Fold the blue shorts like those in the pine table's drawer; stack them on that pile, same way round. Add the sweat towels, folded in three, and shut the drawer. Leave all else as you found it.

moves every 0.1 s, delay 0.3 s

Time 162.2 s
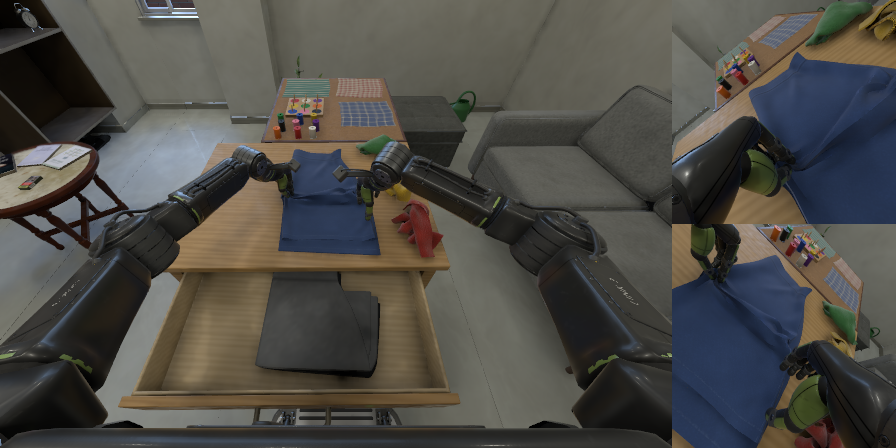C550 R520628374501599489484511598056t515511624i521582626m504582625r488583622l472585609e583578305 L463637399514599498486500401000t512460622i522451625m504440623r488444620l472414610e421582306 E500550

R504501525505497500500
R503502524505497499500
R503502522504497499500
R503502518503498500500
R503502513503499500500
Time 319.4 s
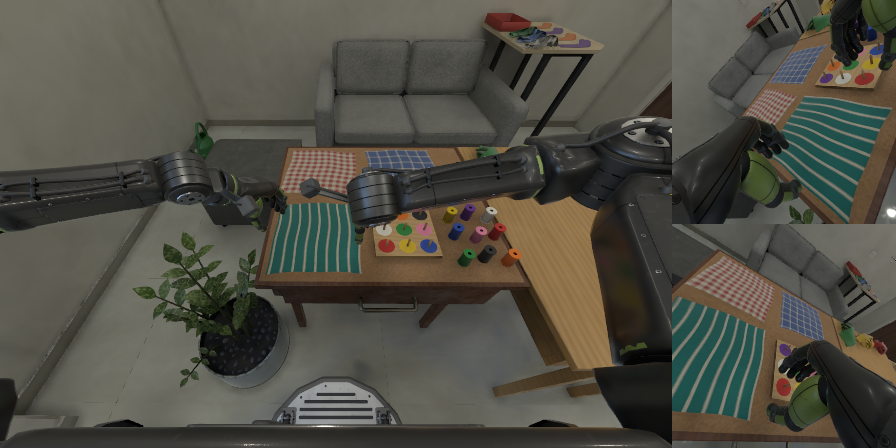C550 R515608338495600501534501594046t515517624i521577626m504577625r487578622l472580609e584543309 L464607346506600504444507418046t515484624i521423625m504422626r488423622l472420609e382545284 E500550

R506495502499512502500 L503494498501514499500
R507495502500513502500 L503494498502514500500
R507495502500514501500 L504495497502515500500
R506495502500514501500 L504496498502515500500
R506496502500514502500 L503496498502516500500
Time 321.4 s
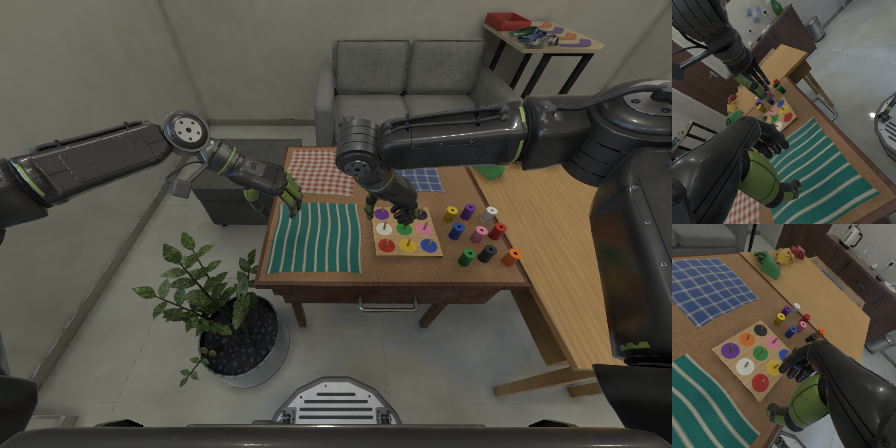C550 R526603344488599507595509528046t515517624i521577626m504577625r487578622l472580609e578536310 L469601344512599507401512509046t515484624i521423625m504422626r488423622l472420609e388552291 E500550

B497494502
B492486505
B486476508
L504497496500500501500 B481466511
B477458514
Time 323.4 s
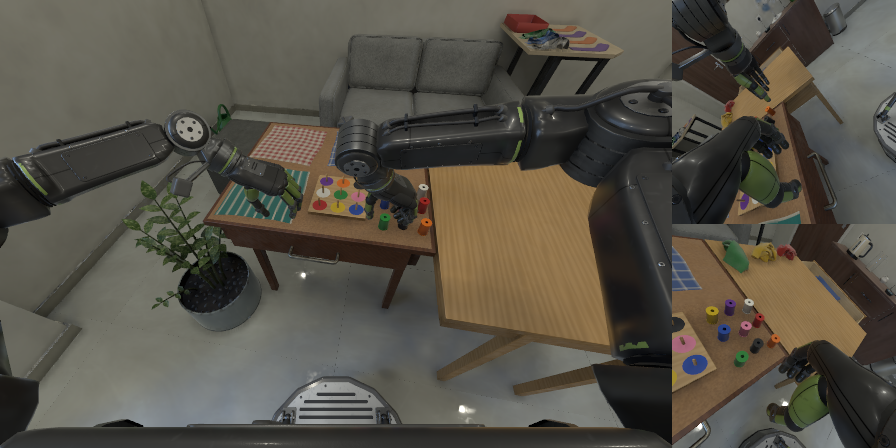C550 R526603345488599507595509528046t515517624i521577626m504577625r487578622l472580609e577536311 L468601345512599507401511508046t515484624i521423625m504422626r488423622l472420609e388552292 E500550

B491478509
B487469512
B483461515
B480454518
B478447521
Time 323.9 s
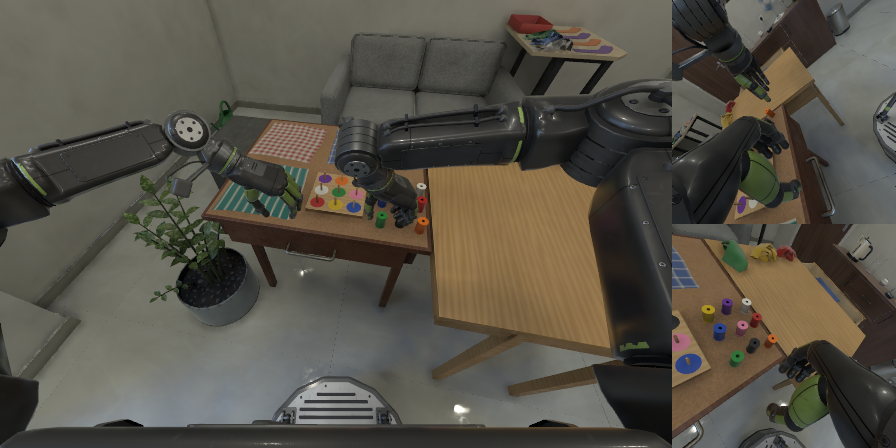C550 R527603344489599507596509528046t515517624i521577626m504577625r487578622l472580609e582535309 L470602344512599506401512508046t515484624i521423625m504422626r488423622l472420609e392552289 E500550

B476443523
B475440524
B475438525
B474436525
B474437525
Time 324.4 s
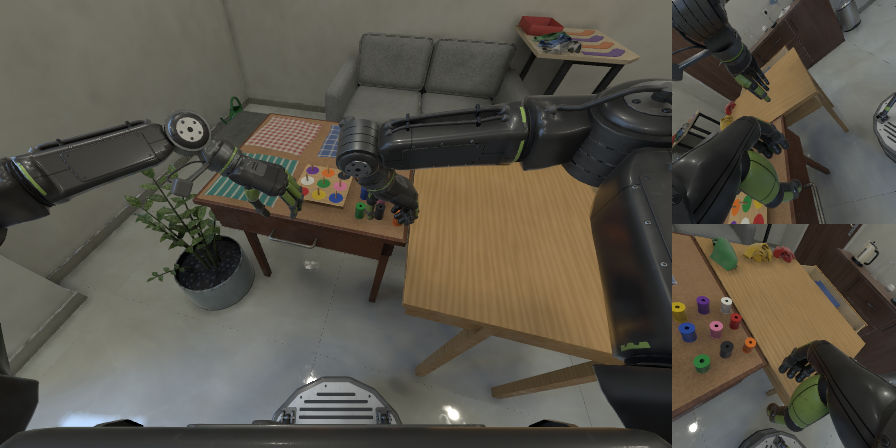C550 R527603344489599507596509528046t515517624i521577626m504577625r487578622l472580609e578536310 L469601345512599507401511508046t515484624i521423625m504422626r488423622l472420609e389552292 E500550

B475439524
B476443523
B478447521
B481453519
B483460516
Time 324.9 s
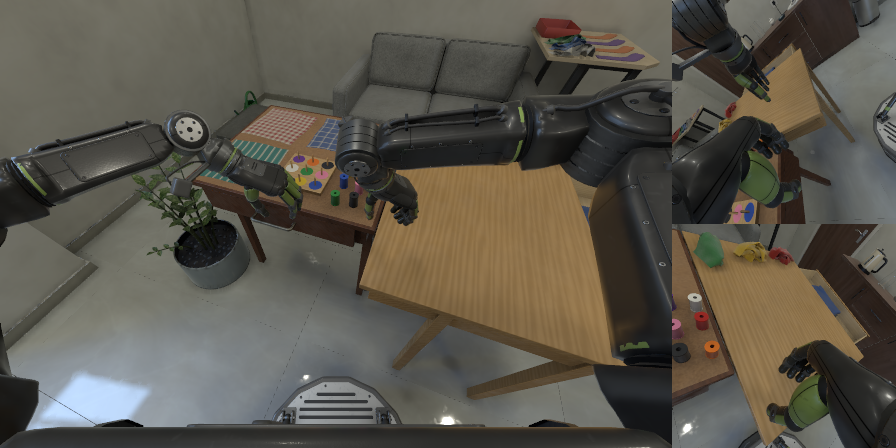C550 R526603345488599507596509528046t515517624i521577626m504577625r487578622l472580609e577536311 L469601345512599507401511508046t515484624i521423625m504422626r488423622l472420609e388552292 E500550

B486469512
B490477509
B494486506
hold
hold
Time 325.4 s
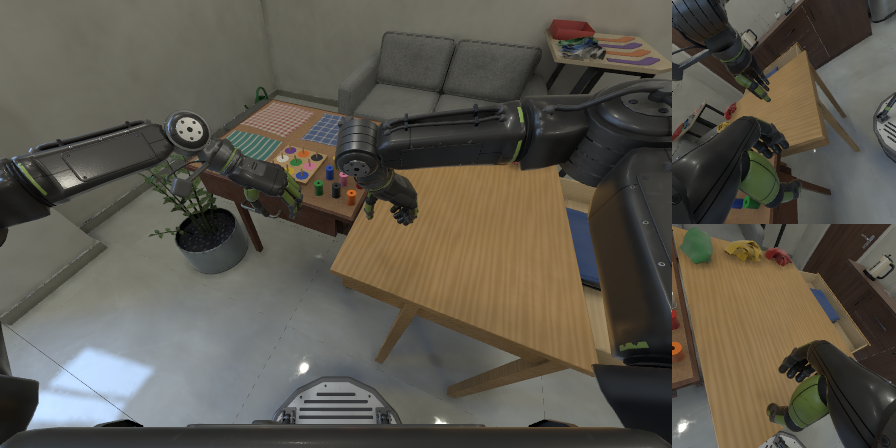C550 R526603345488599507595510528046t515517624i521577626m504577625r487578622l472580609e577536311 L468601345512599507401511508046t515484624i521423625m504422626r488423622l472420609e388552292 E500550

B500500500
B498498502
B494494506
B489489512
B484483519
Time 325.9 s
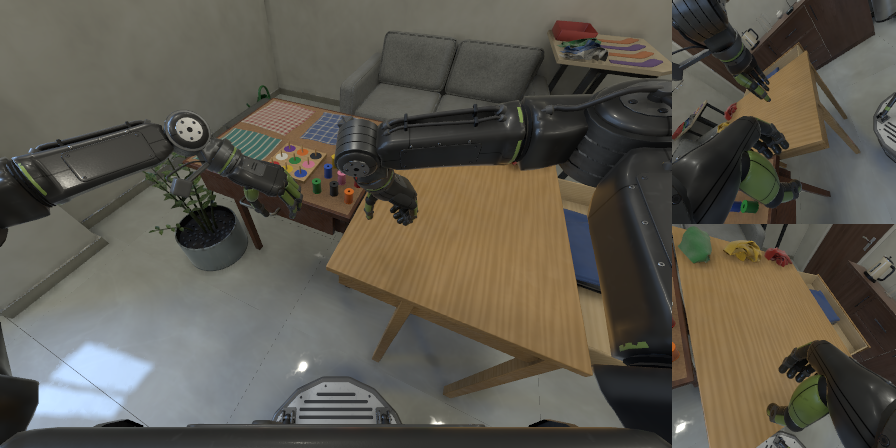C550 R527603344489599507596509528046t515517624i521577626m504577625r487578622l472580609e578536310 L469601345512599506401512508046t515484624i521423625m504422626r488423622l472420609e389552291 E500550

B479477525
B474472531
B470467536
B466463541
B462459546
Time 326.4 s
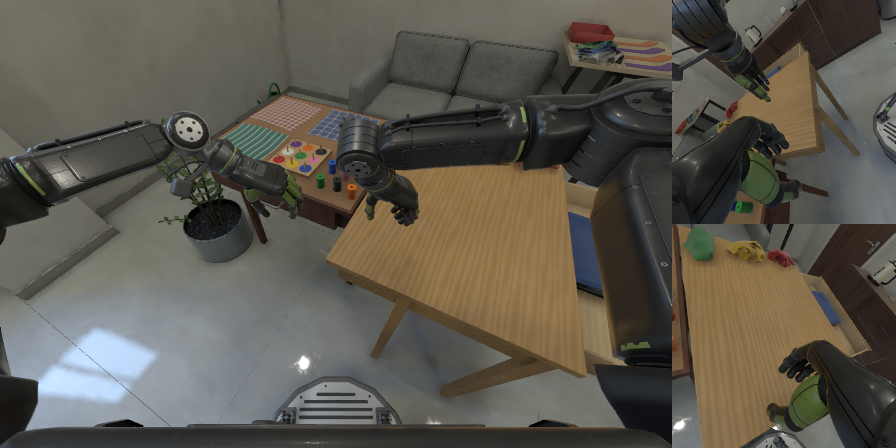C550 R527603344489599507596509528046t515517624i521577626m504577625r487578622l472580609e579535309 L469601344512599507401511508046t515484624i521423625m504422626r488423622l472420609e390552288 E500550

B459455549
B457452552
B455449555
B453447557
B453447557
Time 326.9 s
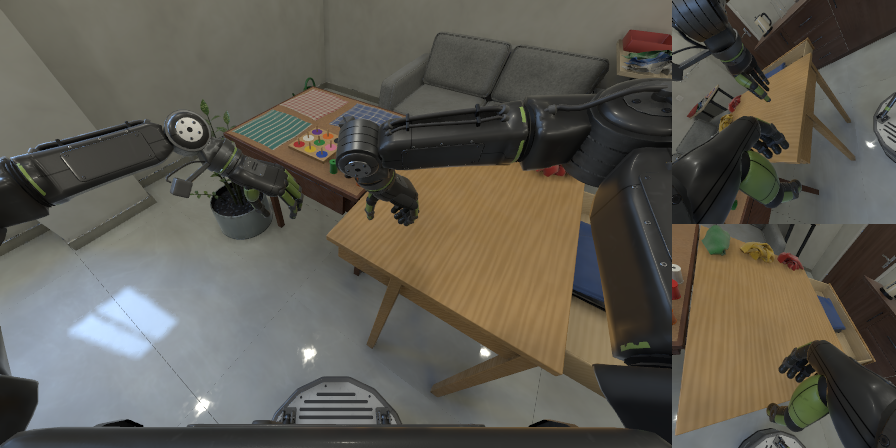C550 R527603344489599507596509528046t515517624i521577626m504577625r487578622l472580609e579536309 L469601344512599507401512508046t515484624i521423625m504422626r488423622l472420609e390552287 E500550

B452446558
B453446558
B454448557
B455449555
B456451553
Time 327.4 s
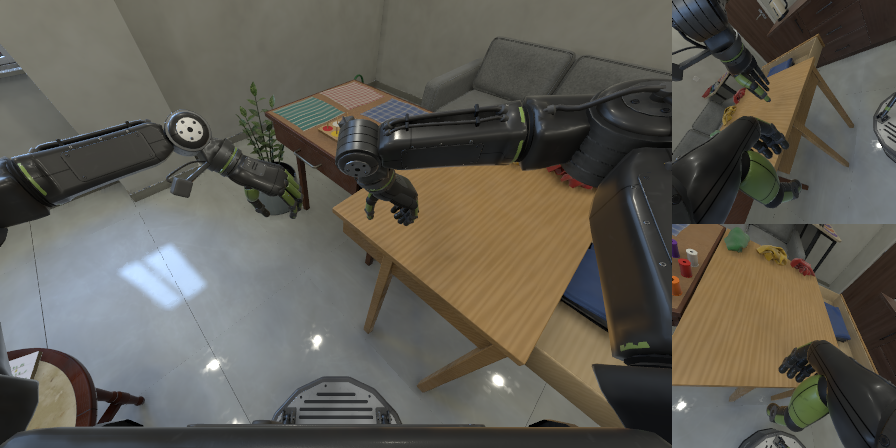C550 R527603345489599507596509528046t515517624i521577626m504577625r487578622l472580609e578536311 L469601345512599507401511508046t515484624i521423625m504422626r488423622l472420609e389552292 E500550

B458454550
B462458546
B465462542
B469466537
B473471532
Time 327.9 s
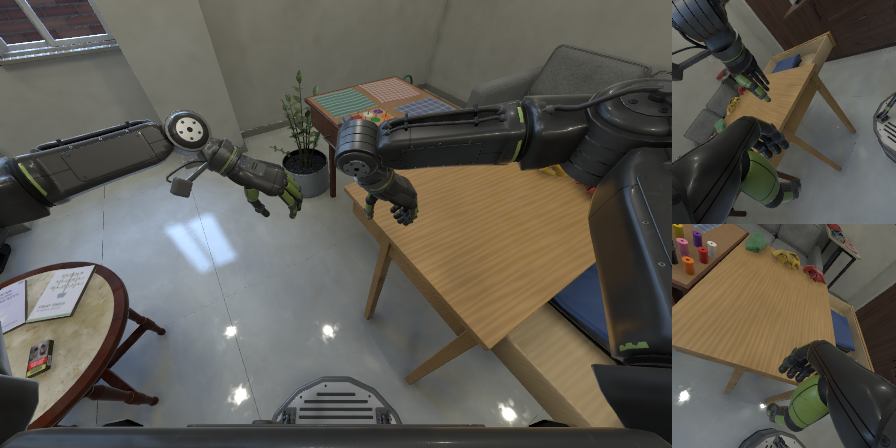C550 R526603345488599507596509528046t515517624i521577626m504577625r487578622l472580609e577536311 L469601345512599507401511508046t515484624i521423625m504422626r488423622l472420609e388552293 E500550

B478477526
B483482520
B488487514
B493493508
B497497504
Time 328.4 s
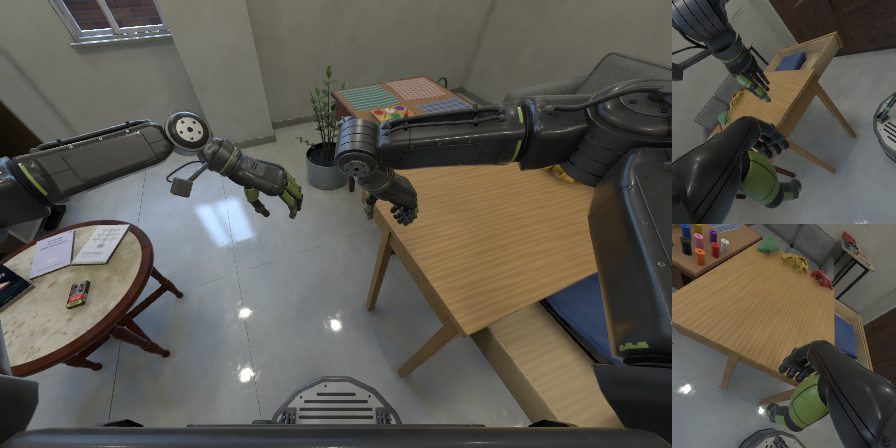C550 R526603345488599507596509528046t515517624i521577626m504577625r487578622l472580609e577536311 L469601345512599507401511508046t515484624i521423625m504422626r488423622l472420609e388552293 E500550

B496494504
B490487507
B483480512
B478473516
B473466520
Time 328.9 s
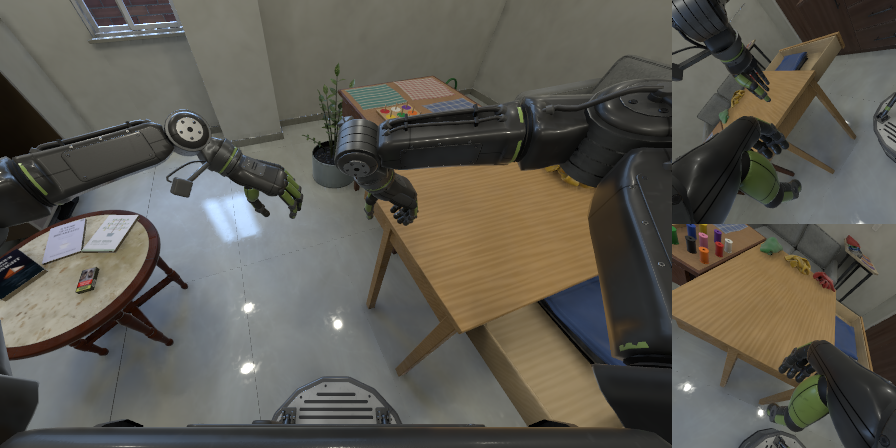C550 R527604344489599507596509528046t515517624i521577626m504577625r487578622l472580609e579536309 L469602345512599506401512508046t515484624i521423625m504422626r488423622l472420609e390552290 E500550

B469460523
B466455526
B463451529
B460448531
B458446532
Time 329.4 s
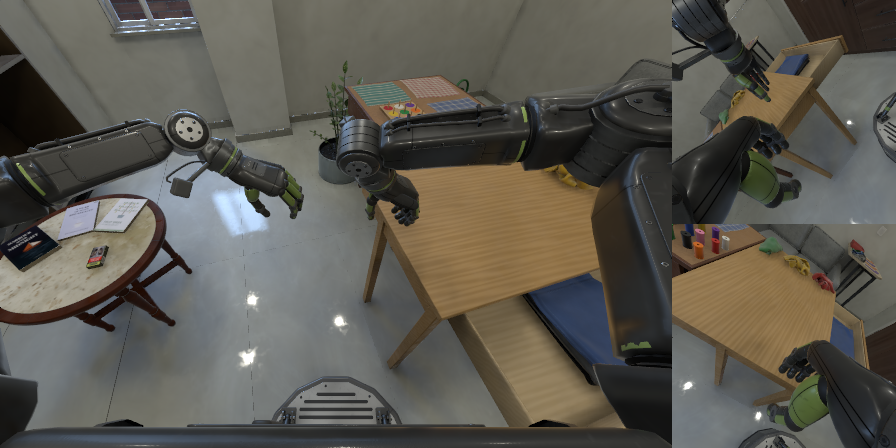C550 R527603344488599507596509528046t515517624i521577626m504577625r487578622l472580609e580535309 L469601344512599507401511508046t515484624i521423625m504422626r488423622l472420609e391552289 E500550

B458445532
B458445532
B458446532
B460447531
B463451529
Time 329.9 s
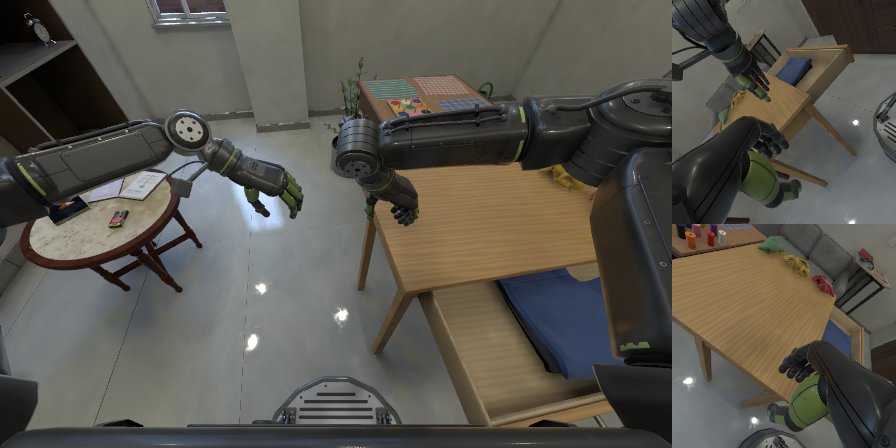C550 R527603344488599507596509528046t515517624i521577626m504577625r487578622l472580609e580536309 L469601345512599507401511508046t515484624i521423625m504422626r488423622l472420609e391552288 E500550

B465455526
B468460524
B473465521
B478472517
B483479512
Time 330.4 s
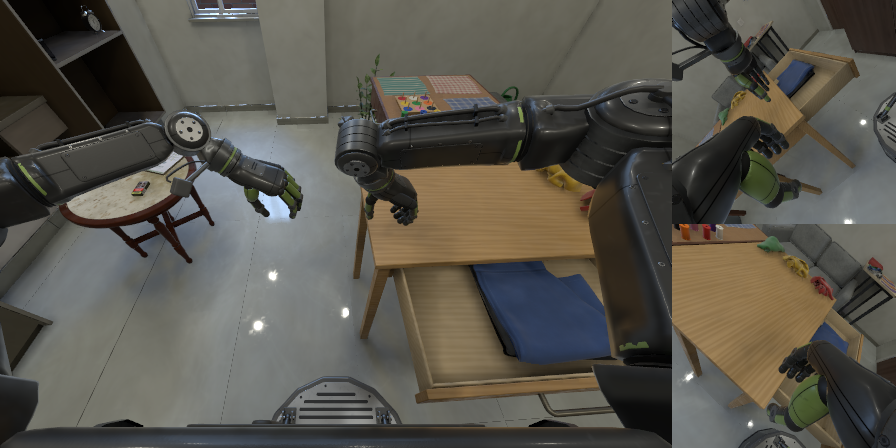C550 R526603345488599507596509528046t515517624i521577626m504577625r487578622l472580609e578536310 L469601345512599507401511508046t515484624i521423625m504422626r488423622l472420609e389552290 E500550

B489486508
B495493504
B499496501
B500492500
B500485500
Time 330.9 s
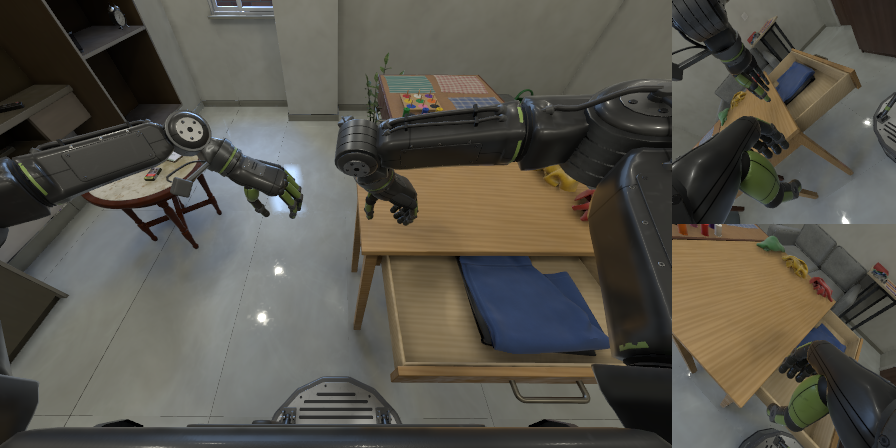C550 R526603345488599507595509528046t515517624i521577626m504577625r487578622l472580609e577536311 L468601345512599507401511508046t515484624i521423625m504422626r488423622l472420609e388552293 E500550

B499477500
B498469500
B498461500
B499456500
B499451500
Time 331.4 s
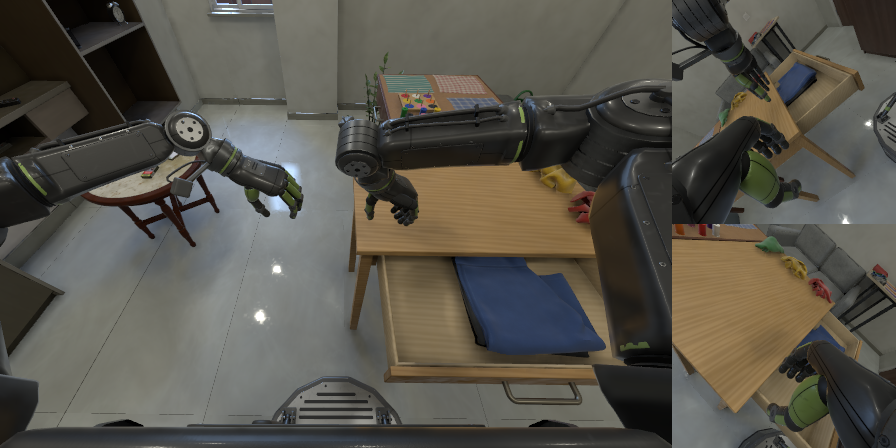C550 R527603344489599507596509528046t515517624i521577626m504577625r487578622l472580609e581536310 L470601344512599506401512508046t515484624i521423625m504422626r488423622l472420609e392552292 E500550

B498445500
B497440500
B497437500
B498434500
B498432500
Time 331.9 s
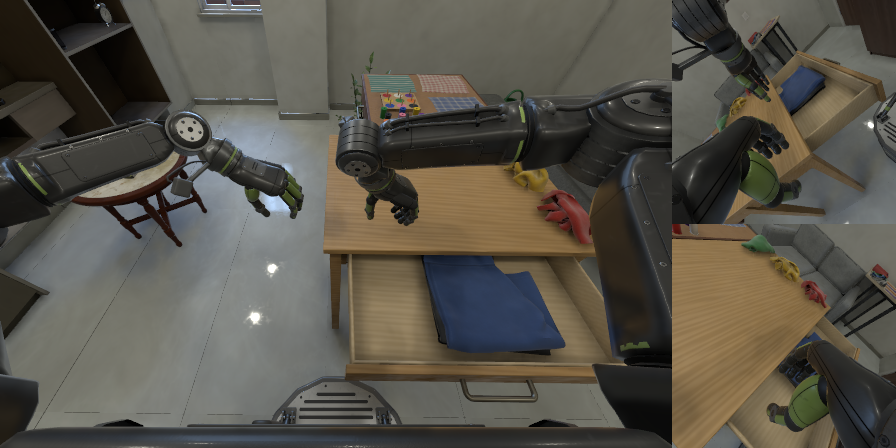C550 R527603344489599507596509528046t515517624i521577626m504577625r487578622l472580609e582536310 L469601345512599506401512508046t515484624i521423625m504422626r488423622l472420609e393552291 E500550

B498430500
B497430499
B497431499
B497432500
B498433500
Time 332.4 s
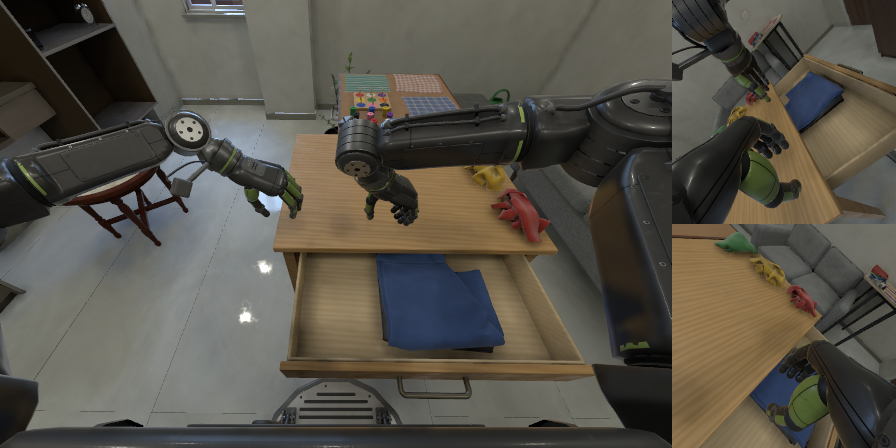C550 R526603344488599507596509528046t515517624i521577626m504577625r487578622l472580609e581536310 L469601345512599507401511508046t515484624i521423625m504422626r488423622l472420609e392552291 E500550

B498436500
B498440500
B498445500
B498449500
B498455500
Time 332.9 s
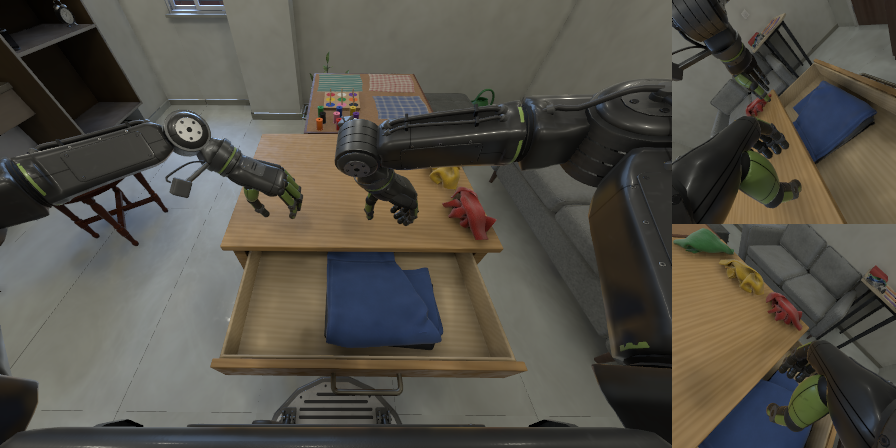C550 R526603344488599507596509528046t515517624i521577626m504577625r487578622l472580609e580536310 L469601345512599507401511508046t515484624i521423625m504422626r488423622l472420609e391552292 E500550

B499461500
B499468500
B499475500
B499483500
B500490500
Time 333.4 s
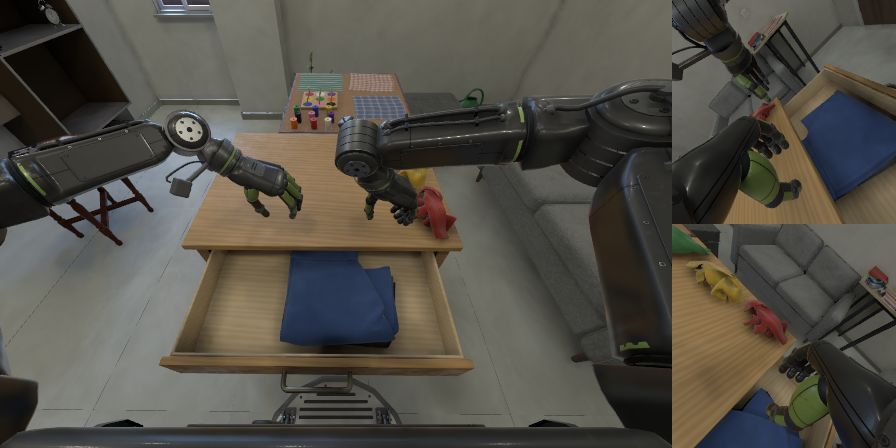C550 R526603344488599507595509528046t515517624i521577626m504577625r487578622l472580609e578536310 L468601345512599507401511508046t515484624i521423625m504422626r488423622l472420609e389552292 E500550

hold
hold
hold
hold
hold
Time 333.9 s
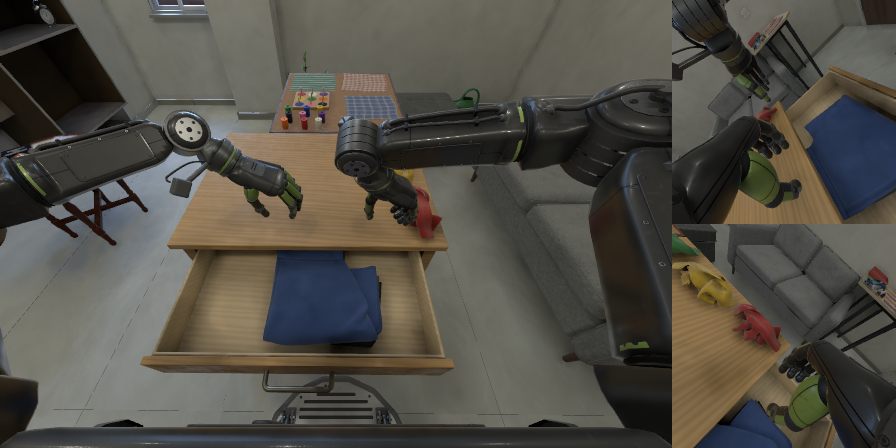C550 R526603344488599507596509528046t515517624i521577626m504577625r487578622l472580609e577536310 L469601345512599507401511508046t515484624i521423625m504422626r488423622l472420609e388552292 E500550

R508499501501497501500t500503500i500497500m500497500r500497500l500497500 L502499499499497499500
R514499504501493502500t500506500m500499500 L502499499497493497500
R521500506502489503500t500502500i500498500m500498500 L502499499496490496500
R525501508502486504500t500506499i500496499 L502499499495487495500
R528501509503485504500t500499500i499500500 L503500499494486494500
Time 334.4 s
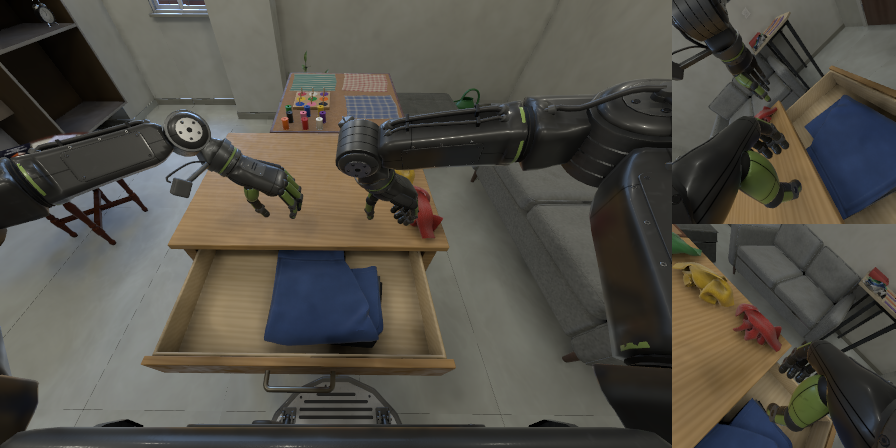C550 R528603345487599507595510531043t515518624i521575626m504576625r487577622l472578609e581536309 L469601345513599506401513505046t515484624i521423625m504422626r488423622l472420609e388552291 E500550

R529501509503485504500i500501500 L503500499494486494500
R528502508503485504500 L503501499494486495500
R527503508503485504500e533504477 L503501498494486495500
R527504509503485504500 L503501498494487494500
R526504510502486504500 L503501498495487494500
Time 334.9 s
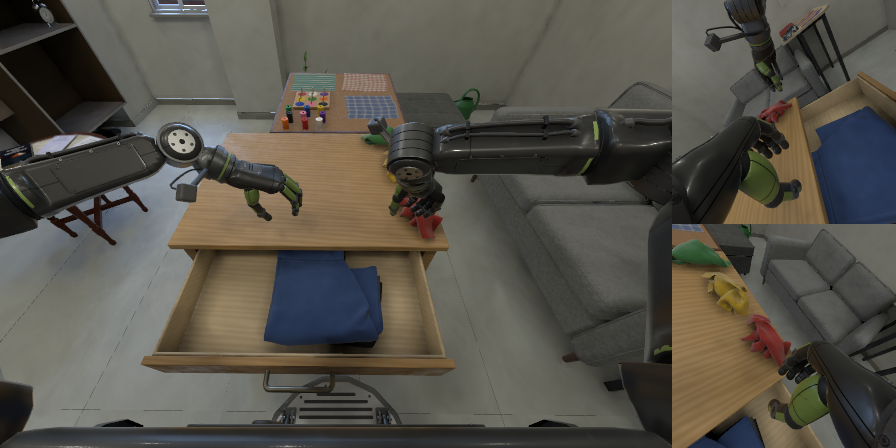C550 R541604350479597507582514555039t515520624i521574625m504575625r487575622l472577609e600538299 L470601344522597500405522479046t515484624i521423625m504422626r488423622l472420609e384554287 E500550

R526505509502486504500 L502502498494486494500
R526504510503486504500 L503502498494486495500e495497494
R526505509503486504500 L503502498495487495500
R526506509502486504500 L503501498495487495500
R526508509503486504500 L503502498494487494500
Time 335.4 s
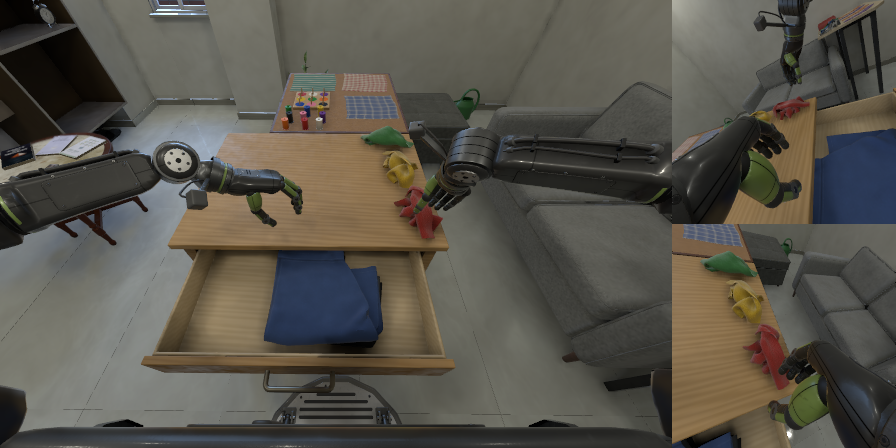C550 R556607356469595503561517578040t515520624i521574625m504575625r487575622l472577609e615542287 L472603344534594495417527451046t515484624i521423625m504422626r488423622l472420609e381554284 E500550

R526510510503487504500 L504503497495488494500e498493499
R525514510502487504500 L504504497495487495500e501488500
R524516510502487503500e505506492 L504504497495487496500
R523517509503487503500 L504505496495488496500
R522515509503488503500 L503504496495489495500e503487503
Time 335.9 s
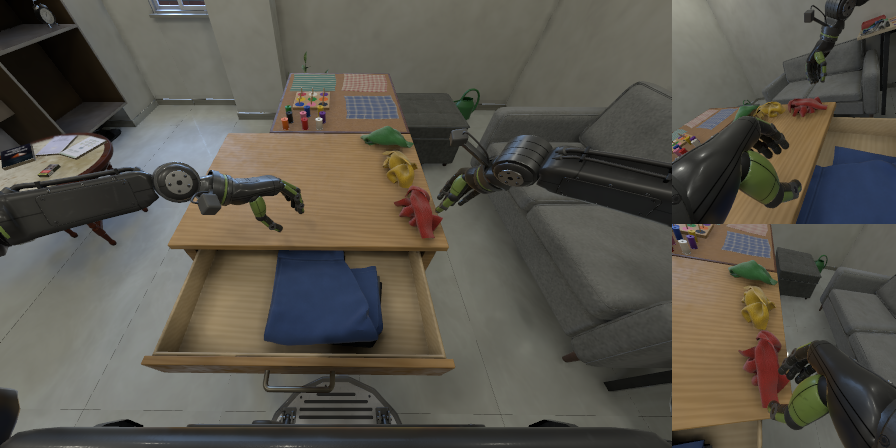C550 R569612361462593499540517590040t515520624i521574625m504575625r487575622l472577609e622547277 L474605343544590495433529432046t515484624i521423625m504422626r488423622l472420609e380551282 E500550

R521517507502489503500 L504504495495490495500e502499502
R519517507502490503500 L504504495496491496500
R515514506502492502500 L503504497497492497500
R510509505502494501500 L501502498497494498500
R505504502501496500500 L500501499498497498500
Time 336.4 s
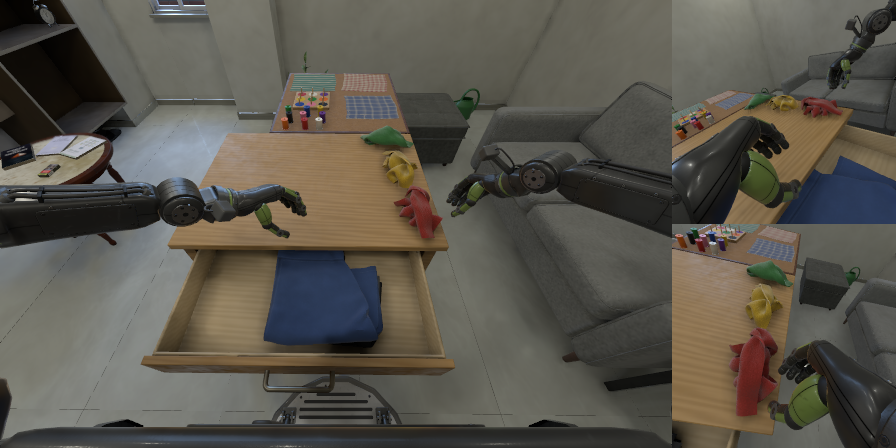C550 R581622366457590493518516597040t515520624i521574625m504575625r487575622l472577609e623552276 L477607342552586497451527417046t515484624i521423625m504422626r488423622l472420609e380549282 E500550

L500500499500499499500
R500499499
hold
hold
hold
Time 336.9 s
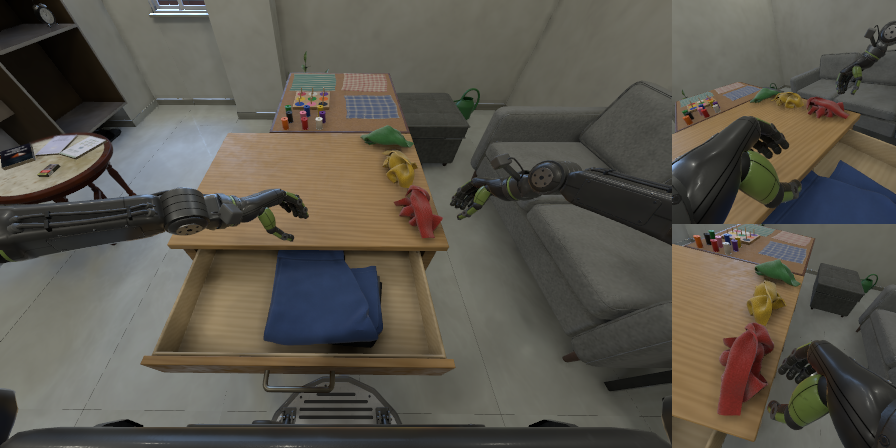C550 R585626367457590491510515598040t515520624i521574625m504575625r487575622l472577609e622555277 L478608341555584498458526413046t515484624i521423625m504422626r488423622l472420609e379554281 E500550

R499499499
R498499499
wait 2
R496498496502500498500
R492497493503499496500
R487497490504498495500
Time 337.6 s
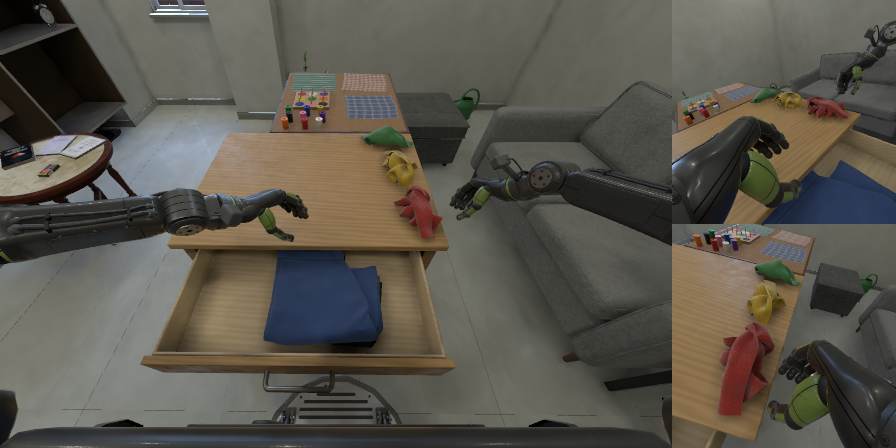C550 R585626367457590491510515598040t515520624i521574625m504575625r487575622l472577609e622555277 L478608341554584498458526413046t515484624i521423625m504422626r488423622l472420609e379554281 E500550

R484498488505498493500
R483498488506498492500
R484498489506498492500
R485499490505499492500
R486498492505499493500e499497501
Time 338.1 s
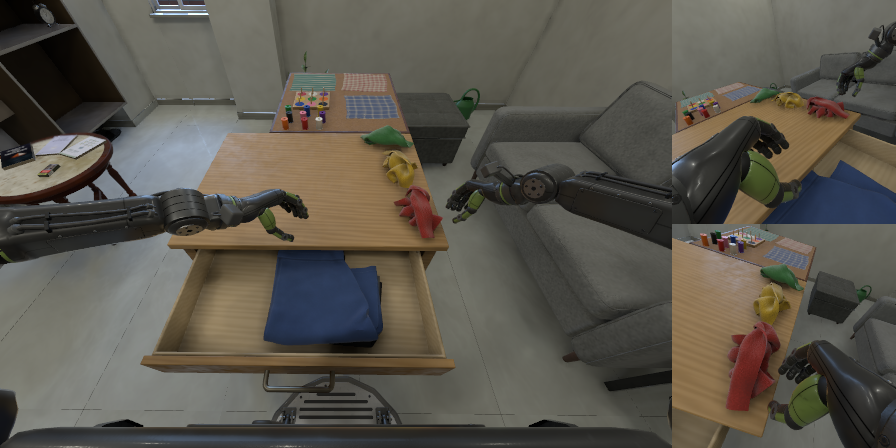C550 R579625364465594496508507599040t515520624i521574625m504575625r487575622l472577609e624552275 L478608341554584498458526413046t515484624i521423625m504422626r488423622l472420609e379554281 E500550

R487498493505498493500
R487499495505498493500
R488501496505499493500
R489502498506499493500
R489506498506499492500
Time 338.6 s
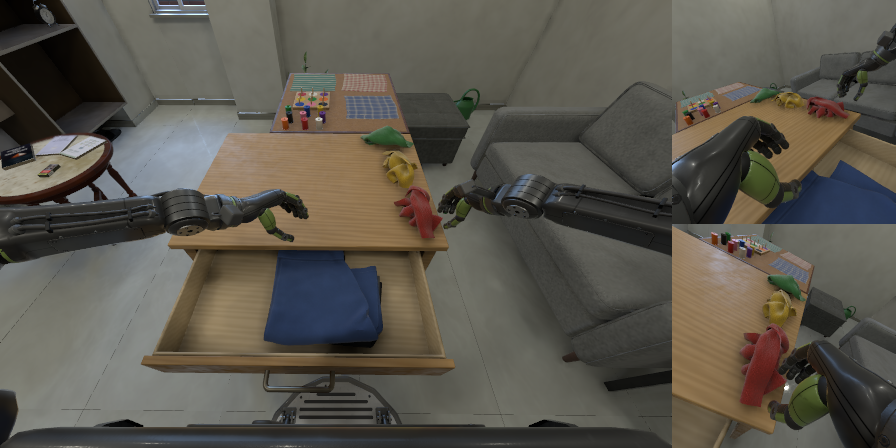C550 R572625360479598505505496600040t515520624i521574625m504575625r487575622l472577609e624552275 L478608341554584498458526413046t515484624i521423625m504422626r488423622l472420609e379554281 E500550

R489510499506499492500
R490514499505499493500
R492516499504500495500
R495515499502500497500
R499514499
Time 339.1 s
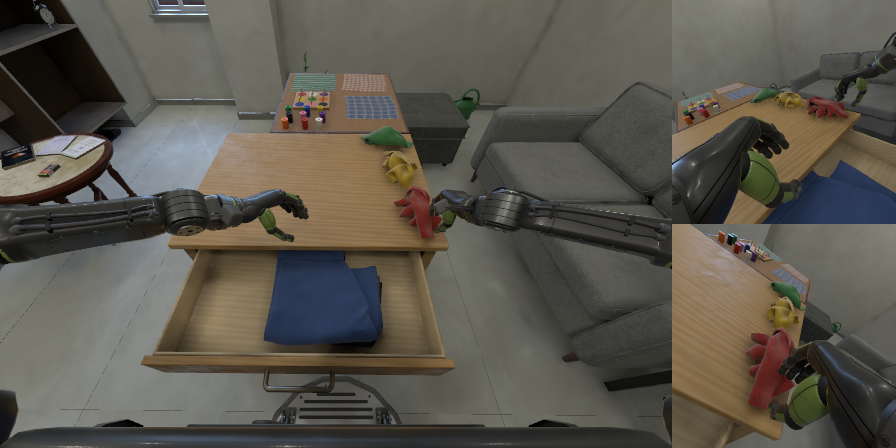C550 R567629359492599515502485599040t515520624i521574625m504575625r487575622l472577609e621557279 L478608341555584498458526413046t515484624i521423625m504422626r488423622l472420609e379554281 E500550

R499513499
R500511499e497503504
R500508499
R500505499
R500503499
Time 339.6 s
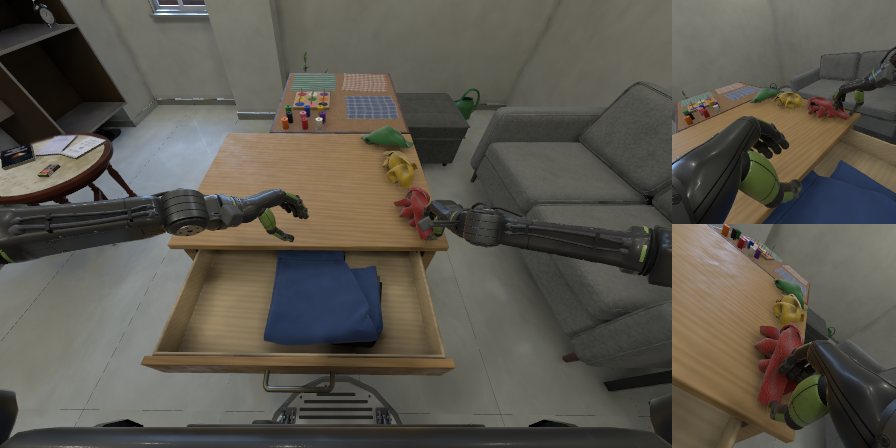C550 R565638359496598517501483598040t515520624i521574625m504575625r487575622l472577609e619561281 L478608341555584498458526413046t515484624i521423625m504422626r488423622l472420609e379554281 E500550

R500501499
hold
Rm500500501
Ri500499500m500499501r500498500l500499500
Rt500504500i500495500m500495500r500494500l500495500
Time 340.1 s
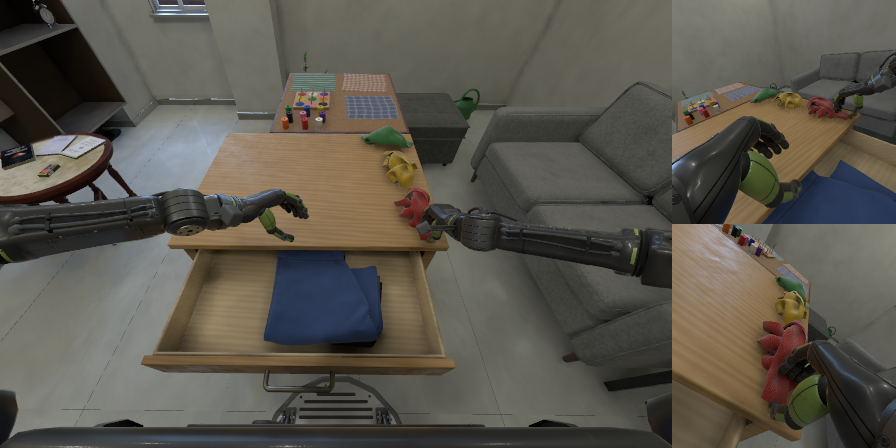C550 R565640359496598517501483598040t515520624i521575625m504575625r487575622l472577609e619561282 L478608341555584498458526413046t515484624i521423625m504422626r488423622l472420609e379554281 E500550

Rm500494500
R500500499i500495500m500494500r500494500l501495500
Rt500503500i500495500m500495500r500494500l501495500
Rt500503500i500495500m500494500r500494500l500495500
R500500500t500503500i500495500m500494500r500494500l500495500
Rt499504500i500495500m500494500r500494500l500495500
R500500499i500495500m500494499r500494500l500495500
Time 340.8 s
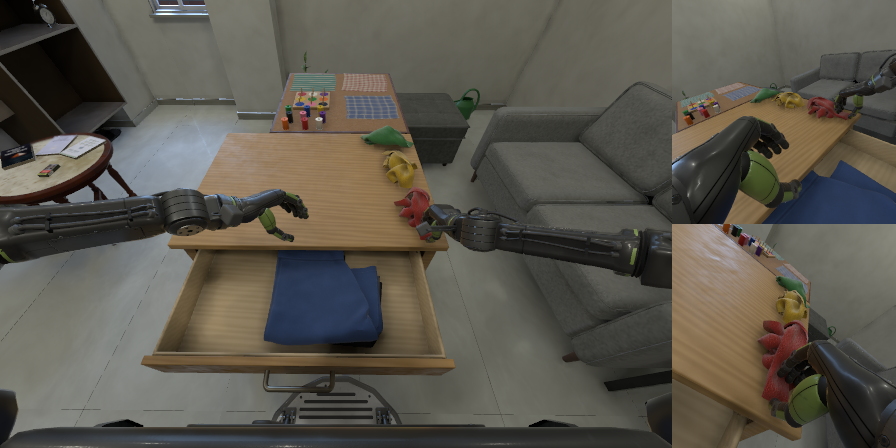C550 R565640359496598517501483598028t515524624i521567625m504567626r487566622l473569609e619561281 L478608341555584498458526413046t515484624i521423625m504422626r488423622l472420609e379554281 E500550

Rt500504500i500495500m500494499r500494500l500495500
R500500499t500504500i500494500m500494500r500494500l500495500
Rt500505500i500494500m500495500r500494499l500495500
Rt500505500i500494500m500494500r500494499l500495500
R500501499t500505500i500493499m500494499r500494500l500494500
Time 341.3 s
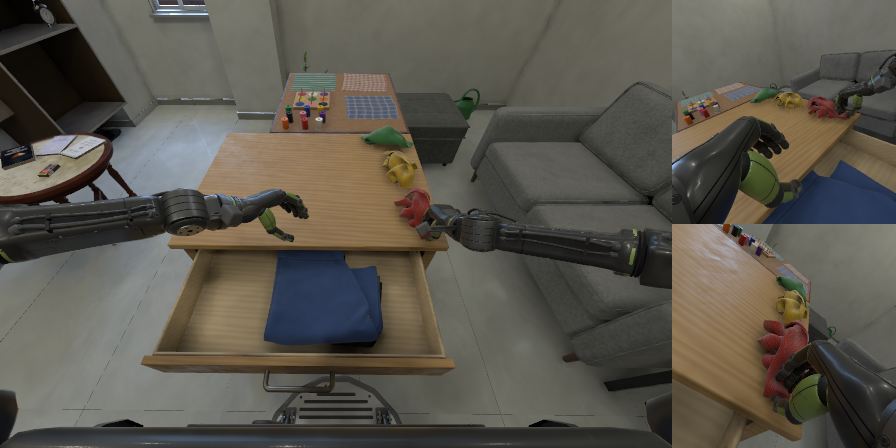C550 R565640359496598517501483598015t515529624i521560626m504558625r487556622l472561609e619562282 L478608341555584498458526413046t515484624i521423625m504422626r488423622l472420609e379554281 E500550

Rt500505500i500493499m500494499l500494500
R500500498500500500500t500506500i500493499m500493500r500497500l501494500
Rt501508499i499493498m500494499
Rt501513496i499492497
Rt503528490i498485494m501491495
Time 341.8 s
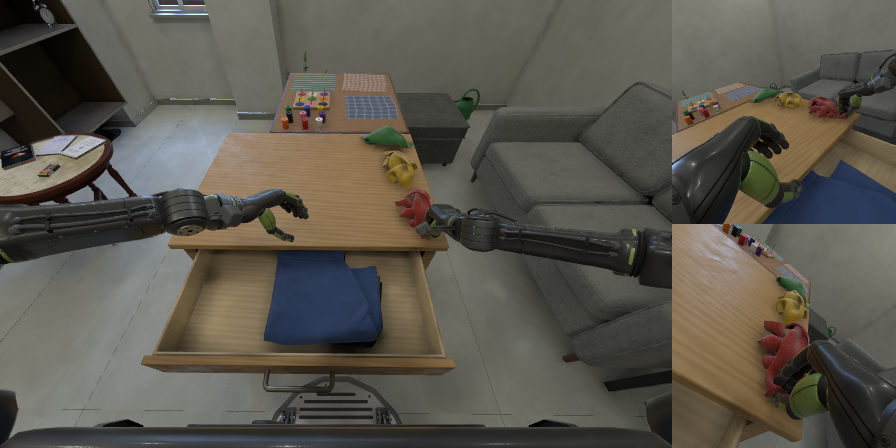C550 R565640360496598518501482598005t514533625i522553626m504552626r487548622l472552610e619562282 L478608341555584498458526413046t515484624i521423625m504422626r488423622l472420609e379554281 E500550

R500501499t505540481i497480490m502488493
Rt506542480i497479490m502487493
Rt506541479i496478489
R500500499
hold
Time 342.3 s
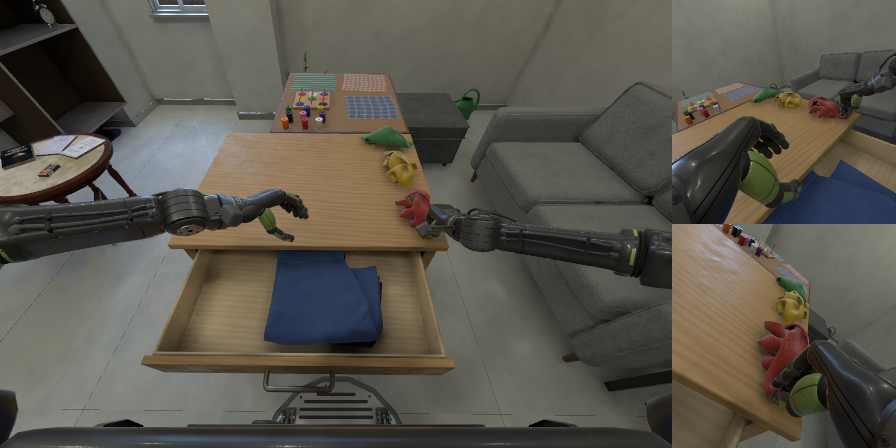C550 R565640360496598518501482598001t515535625i522550626m505551627r487547622l473549609e619562282 L478608341555584498458526413046t515484624i521423625m504422626r488423622l472420609e379554281 E500550

hold
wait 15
R499495501
R498490502
R498484503
R498479504
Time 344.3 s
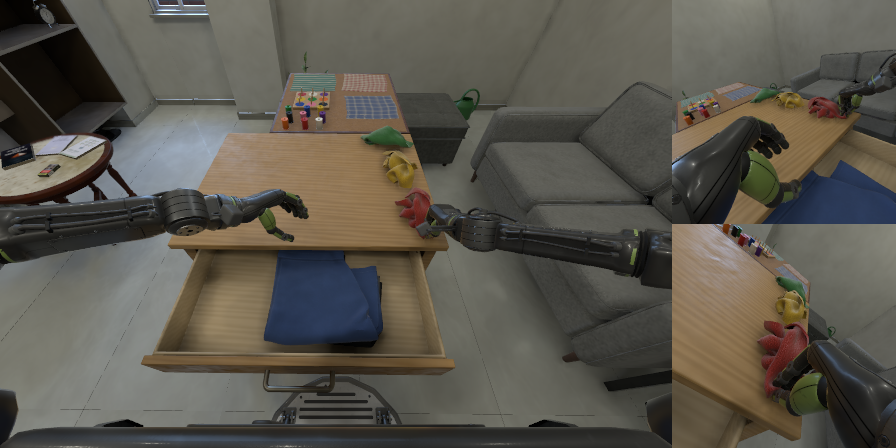C550 R565639360496598517501483598000t515536625i522551626m505551627r487547622l473549609e619561282 L478608341555584498458526413046t515484624i521423625m504422626r488423622l472420609e379554281 E500550

R498477505
R497477505500500499500
R497478506
R497478507500500500500
R497479507500499502500e499487503
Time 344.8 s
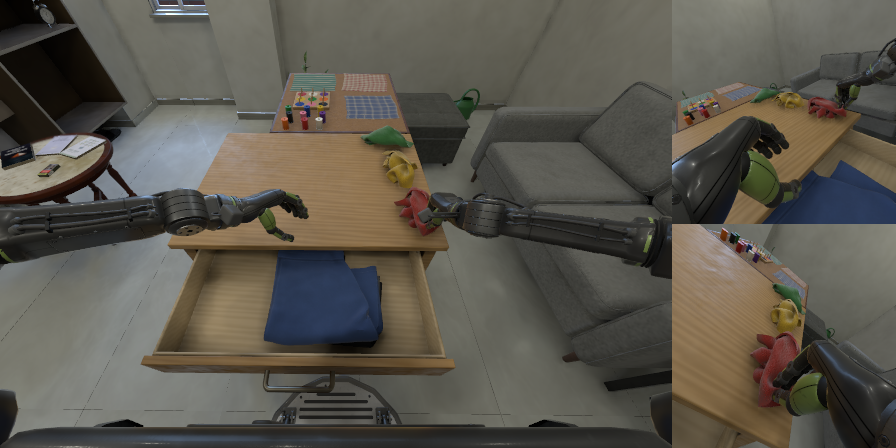C550 R564628363497598518501482598000t515536625i522551626m505551627r487547622l473549609e619557282 L478608341555584498458526413046t515484624i521423625m504422626r488423622l472420609e379554281 E500550

R497478508500498502500
R497479508500497502500
R497479508500497503500
R497478508500497503500
R498478508500497503500
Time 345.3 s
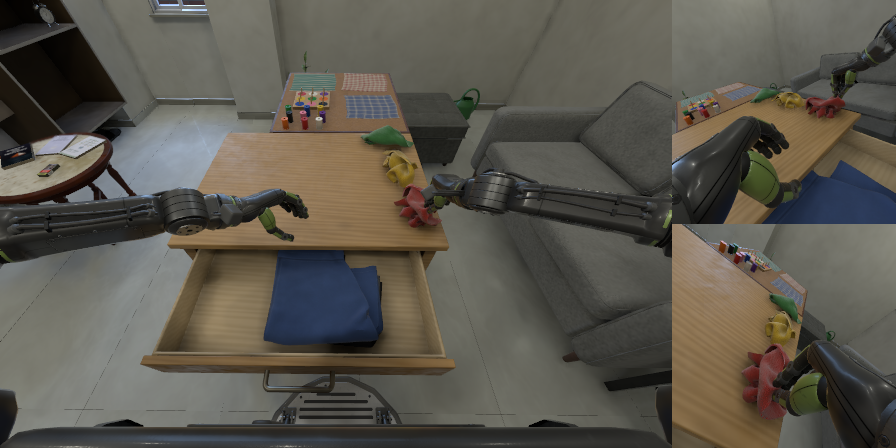C550 R563618367494598517499483598000t515536625i522551626m505551627r487547622l473549609e619551283 L478608341555584498458526413046t515484624i521423625m504422626r488423622l472420609e379553281 E500550

R497478508500496503500
R497479507500497503500
R498479505500497503500
R498478504500497503500
R499478504500498503500e499490500
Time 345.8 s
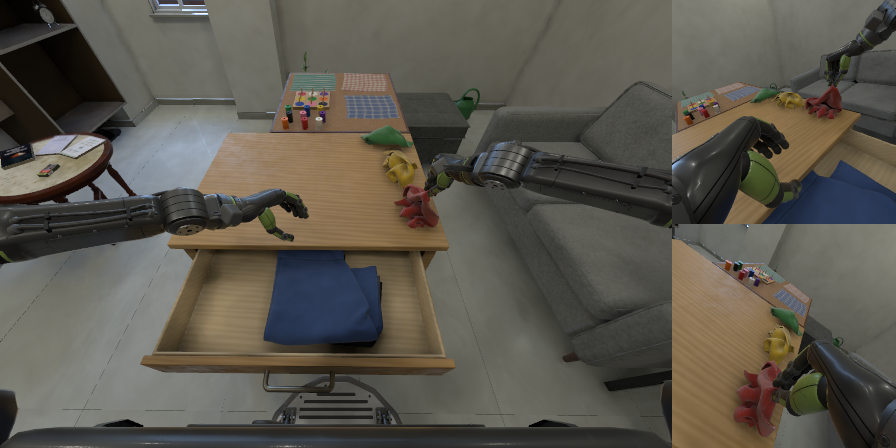C550 R561607372487598517494483598000t515536625i522551626m505551627r487547622l473549609e618546283 L478608341555584498458526413046t515484624i521423625m504422626r488423622l472420609e379553281 E500550

R498477504501498502500e498489501
R498478503500498502500
R498478502500498502500
R499477503500498502500
R499477503500498503500
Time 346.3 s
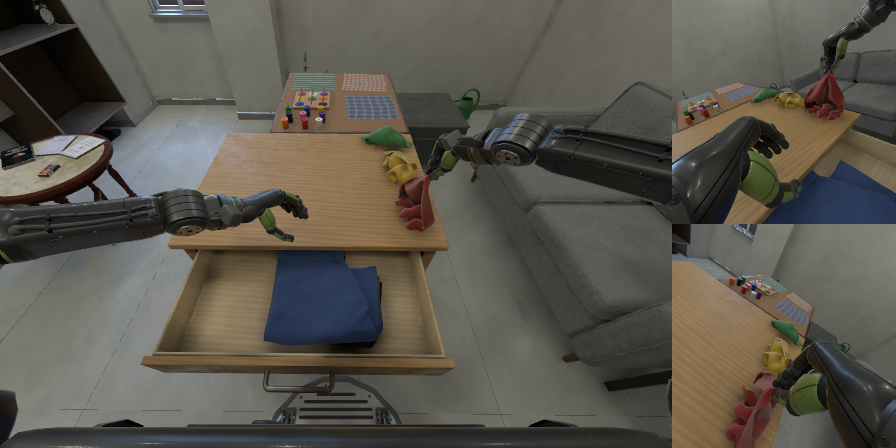C550 R560596374482597516491482598000t515536625i522551626m505551627r487547622l473549609e618542283 L478608341555584498458526413046t515484624i521423625m504422626r488423622l472420609e379554281 E500550

R498477503501498503500
R498477502501498502500
R499477501500498502500
R499477501500498502500e498492500
R499477501501498502500e498492500
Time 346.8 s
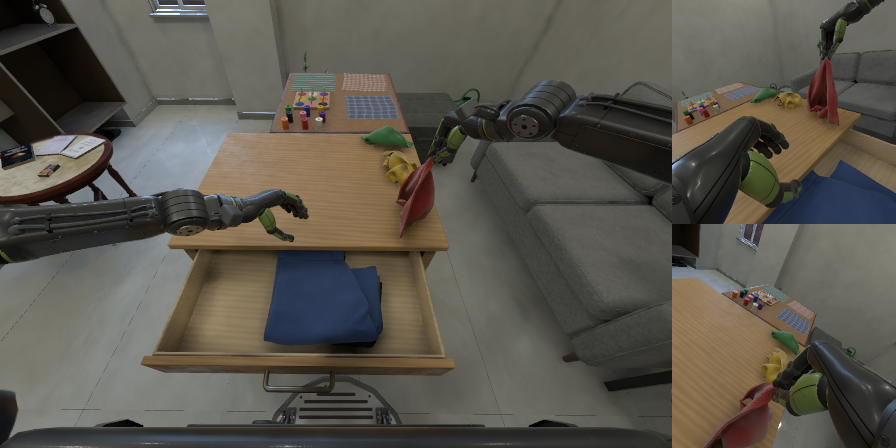C550 R559584376477596516488481597000t515536625i522551626m505551627r487547622l473549609e618539282 L478608341555584498458526413046t515484624i521423625m504422626r488423622l472420609e379554281 E500550

R499477501501498502500e498494501
R499479500501498502500e499495500
R499481500500498502500 L500499499
R499486499
R499490499
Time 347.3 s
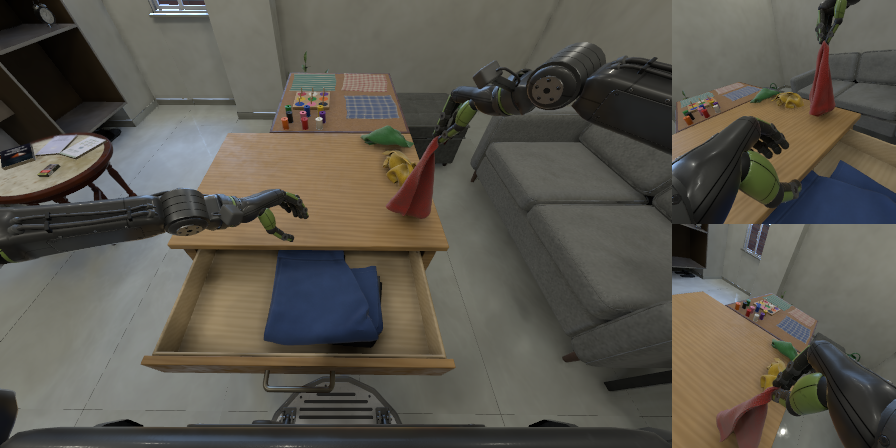C550 R558572378472595516485479597000t515536625i522551626m505551627r487547622l473549609e617536282 L478608341555584498458526413046t515484624i521423625m504422626r488423622l472420609e379554281 E500550

R500494499501500501500
hold
R500499499500500500500
hold
hold
